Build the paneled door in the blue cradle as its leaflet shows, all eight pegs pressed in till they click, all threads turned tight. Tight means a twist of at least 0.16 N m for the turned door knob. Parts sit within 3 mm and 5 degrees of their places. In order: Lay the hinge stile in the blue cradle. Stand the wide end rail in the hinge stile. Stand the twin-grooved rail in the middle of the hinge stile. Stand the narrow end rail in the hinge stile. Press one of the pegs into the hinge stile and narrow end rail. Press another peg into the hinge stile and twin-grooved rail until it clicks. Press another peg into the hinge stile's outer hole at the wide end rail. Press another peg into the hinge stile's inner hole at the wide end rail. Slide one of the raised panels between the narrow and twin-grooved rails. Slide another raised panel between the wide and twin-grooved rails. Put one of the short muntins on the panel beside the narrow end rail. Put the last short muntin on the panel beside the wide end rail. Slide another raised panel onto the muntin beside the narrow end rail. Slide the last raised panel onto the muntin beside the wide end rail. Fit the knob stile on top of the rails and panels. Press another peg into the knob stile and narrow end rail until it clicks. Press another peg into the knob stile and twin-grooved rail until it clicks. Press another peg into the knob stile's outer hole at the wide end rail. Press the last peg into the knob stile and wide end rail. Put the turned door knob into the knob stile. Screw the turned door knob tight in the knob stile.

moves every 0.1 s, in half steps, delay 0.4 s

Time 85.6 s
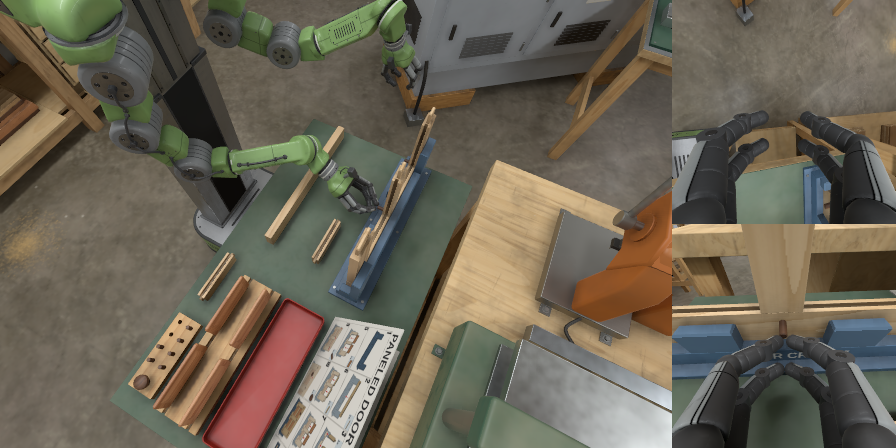C565 R528728372576550458452500412001t518493647i518510647m482508647r482493647e404700390 L556701472534594510583475449034t519525646i518475646m482474647r482525647e464674474

R514500492
R517498489
R518498488
R502502499
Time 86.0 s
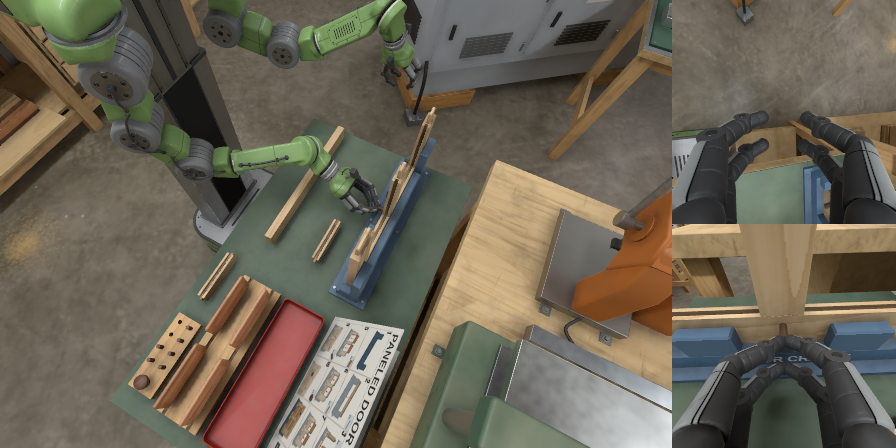C565 R529728371576550458452500412000t518495646i518508647m482506647r482494647e405700390 L555701472534594510583475449034t519525646i518475646m482474647r482525647e464674474

R500500497
hold
hold
R505500496
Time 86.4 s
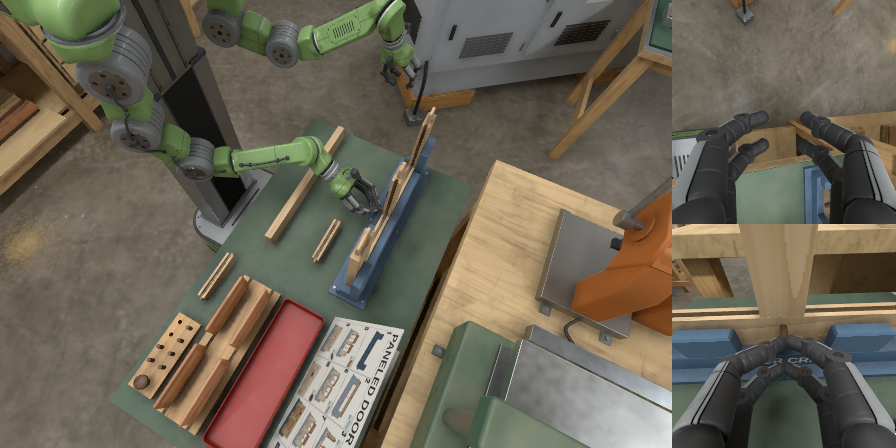C565 R530727371576549458452500412000t517496646i518508646m482506647r482494647e406700390 L555701473534594510583475449034t519525646i518475646m482474647r482525647e464674474

hold
R502500496
R496496498
R488494502t501505498
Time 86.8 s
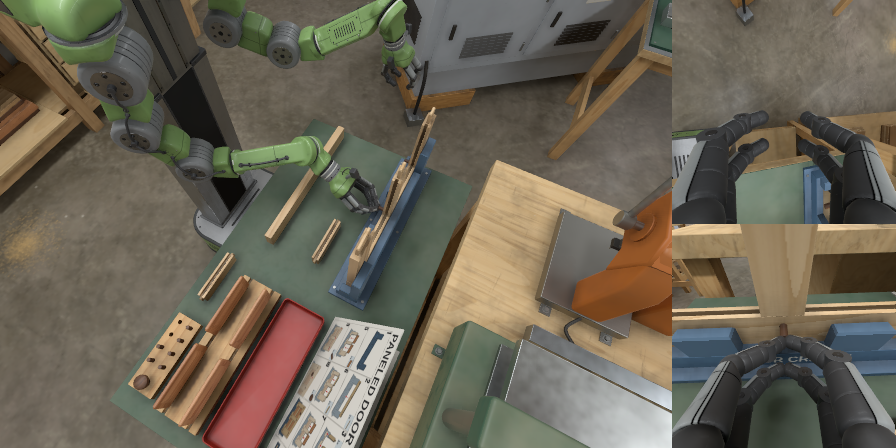C565 R529728371576549458452500412000t517496646i518508647m482506647r482494647e405700390 L555701472534594510583475449034t519525646i518475646m482474647r482525647e464674474

R477490500503502500500t501506497i500491496m500490495
R463484496507504499500
R455480482514508501500t500501498i500496497m500496497r500505497
R452480466520512502500t500492500i500504499m500505499r500495499
